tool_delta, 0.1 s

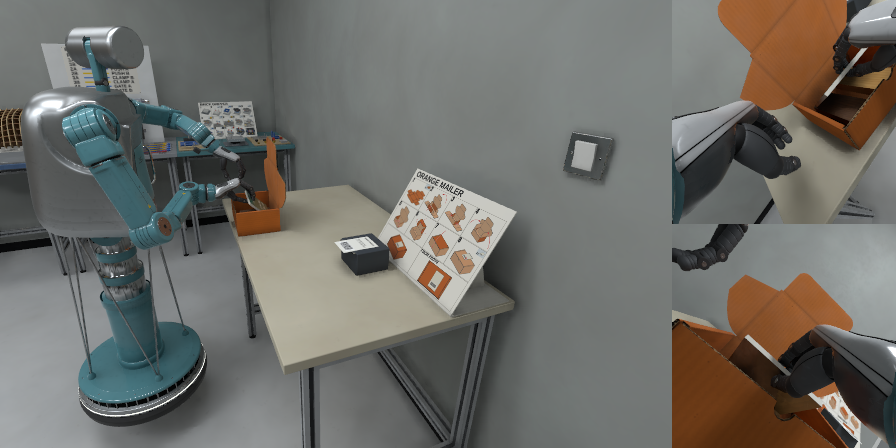R -326 485 1364, 68 67 29, 61 -74 26, 4, tips 14 36 124, 21 55 125, 4 54 125. L -425 452 1528, 9 100 1, -99 9 -7, 24, tips 15 -28 124, 21 -66 126, 4 -67 126. Base. Camera 1366, 0 40 92, 100 -1 0

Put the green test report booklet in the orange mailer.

R500493510514500500496t499508498i500497499m501495498 L500500500500500500501t500500500i500500500m500500500 B500500500
